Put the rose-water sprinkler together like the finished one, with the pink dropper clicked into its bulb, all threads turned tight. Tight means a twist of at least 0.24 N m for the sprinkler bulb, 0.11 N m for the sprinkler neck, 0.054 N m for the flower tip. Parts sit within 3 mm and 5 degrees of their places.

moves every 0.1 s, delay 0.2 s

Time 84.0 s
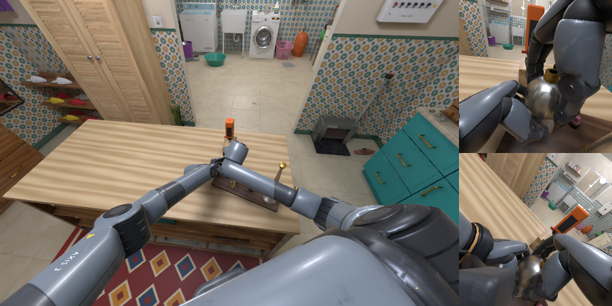C549 R496659373500600501486499599062t514507624i527584625m506586624r487541558e568614290 L496677373569572499506493400024t521481624i526425625m506456569r487458561e439595278

hold
R500502503t507535494i499485498m500482496r500501499
R500501503t503515499i499494499m500492499r500501500
R500498503t500499500i500501500m500500501r500500501
R500495503t500499500m500501500r500499501
R500489503t500498500i500502500m500501499
R500488503i500502500m500502499
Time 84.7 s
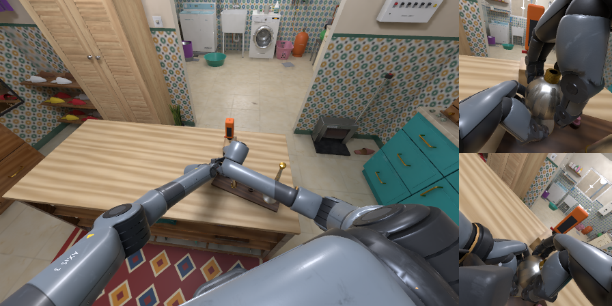C549 R496658373500600501486499599065t515504624i527585625m506587625r487542557e568613290 L496677373569572499506493400024t521481624i526426625m506456569r487458561e439595278

R500493503i500503500m500503500r500499502
Rt501500500i500503500r500499505
Rr500498506
Rt502500500r500499506
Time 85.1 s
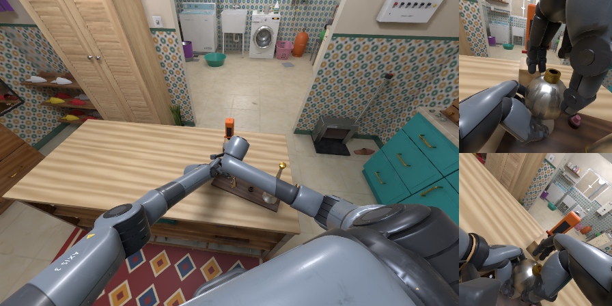C549 R496653373500600501487499599069t515504624i527588625m506590624r487541559e569613291 L496677373569572499506493400024t521481624i526426625m506456569r487458561e439595278

R500501502t501501500i500499500m500497500r500500505
R500488501t501506500i499493500m500491500
R502473499t500510500i499490500m500488500
R508464492499501500500t500510500i499490500m500488500
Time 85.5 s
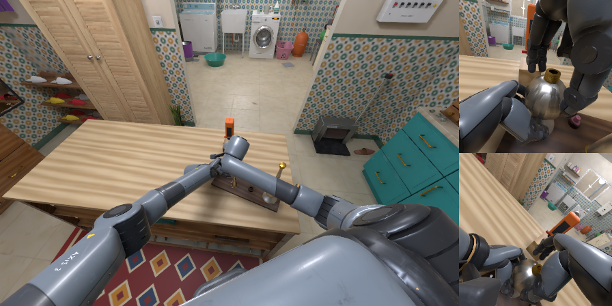C549 R496648373500600501487499599061t517507624i527585625m506585624r487540566e569613291 L496677373569572499506493400024t521481624i526426625m506456569r487458561e439595278

R514462484t500510500i499489500m500490500e515494498
R517462479499502500500t500509500i500495500m500495500e517495496
R518464476499503499500t500498500m500499500e514496494
R518464475499503499500t501508499i499494499m500494499r500500499e512497494
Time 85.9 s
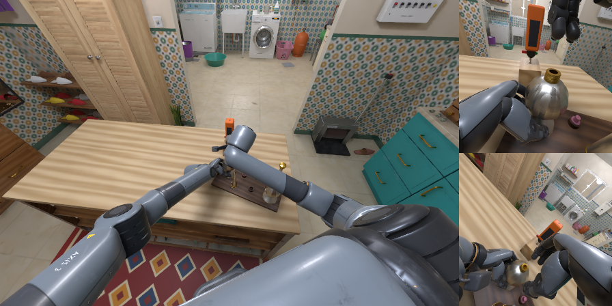C549 R501633365499600501489499599040t517518624i526574625m506574624r487540567e575611290 L496677373569572499506493400024t521481624i526426625m506456569r487458561e439595278

R518464475499503499500t500501499i500498499m500498500r500499500
R519466475498503500500t500507499i500496499m500498499r500500499
R521472477498503500500t499500500i500501500m500502500r500500501
R519498490499503499500
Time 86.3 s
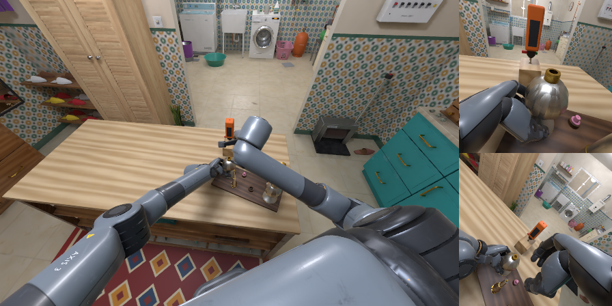C549 R509615353499600501493499600033t517521623i526571624m506571624r487540566e580610286 L496677373569572499506493400024t521481624i526426625m506456569r487458561e439595278

R515527505499503499500m500501501
R508543517
R502549523 L497516499
R500551524e501501496
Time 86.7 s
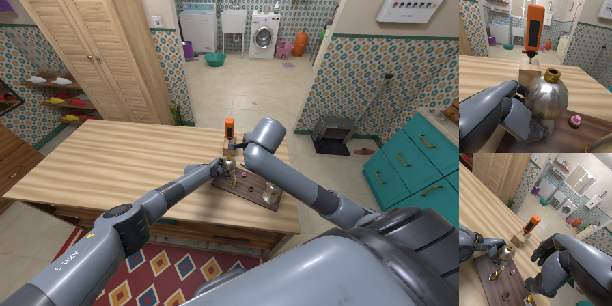C549 R515622352500600500497500600034t516521623i526572624m506572625r487540567e584610280 L496677373569572499506493400024t521481624i526426625m506456569r487458561e439595278

R500552524e499501498
R500550524500501500500t501500500e495503499
R499550524e492504501
R499550522e491505502
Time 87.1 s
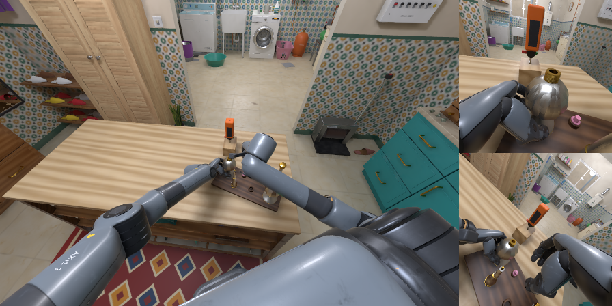C549 R515642361500600499497501600034t516521623i526572624m506572625r487540567e583611278 L496677373569572499506493400024t521481624i526426625m506456569r487458561e439595278

R499546520e491505502
R499539514e492504501
R500530509e495503499
R499518505e498502499
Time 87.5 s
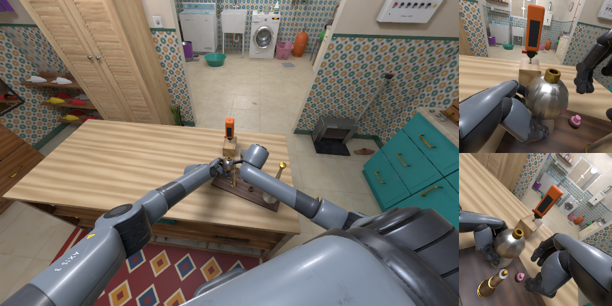C549 R515661368501600499498501600034t517521623i526572624m506572625r487540567e579614279 L496677373569572499506493400024t521481624i526426625m506456569r487458561e440595278

R499508504
hold
R500503503 L497515499
hold
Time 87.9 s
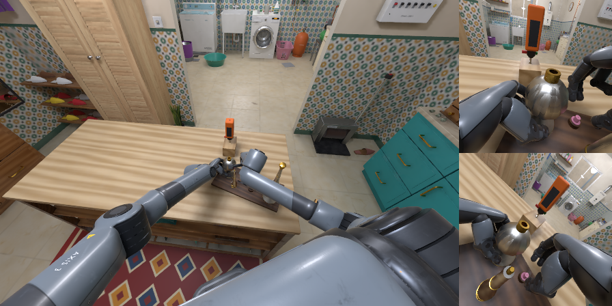C549 R515665368500600500498500600034t517521623i526572624m506572625r487540567e578614279 L496677373569572499506493400024t521481624i526426625m506456569r487458561e439595278

hold
R501511502t500502500i500498500m500497500
R501519502t500505500i500496500m500495500
R500520502m500495500
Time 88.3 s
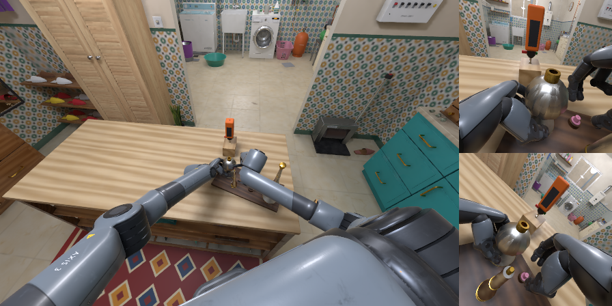C549 R515666368500600500498500600034t517522623i526571624m506572625r487540567e578614279 L496677373569572499506493400024t521481624i526426625m506456569r487458561e439595278

R500518502t500504500i500496500m500495500
R500515502t500504500i500496500m500495500
R500512503i500496500m500495500
R500508503t500503500i500496500m500495500
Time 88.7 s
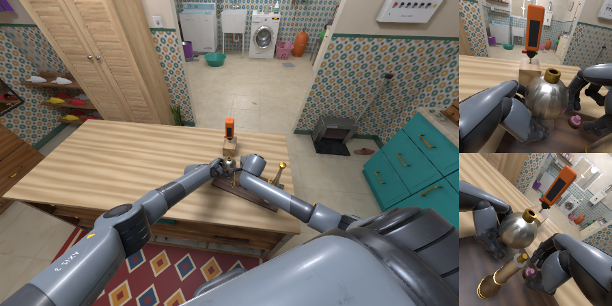C549 R516672368500600500498500600022t517527623i525566624m506565625r487540567e577615278 L496677373569572499506493400024t521481624i526426625m506456569r487458561e439595278

Rt500504500i500496500m500495500
Ri500496500m500495500
Rt499504500i500496500m500494500
Rt499504500i500496500m500494500
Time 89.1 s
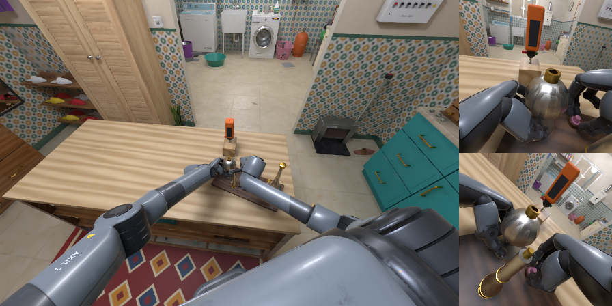C549 R515673368500600500498500600013t517531623i525562624m506559625r487540567e577615278 L496677373569572499506493400024t521481624i526426625m506456569r487458561e439595278

Rt500504500i500496500m500494500
Rt500504500i500495500
Rt500499500i500495500m500499499
Rt500499500i500495500m500500499
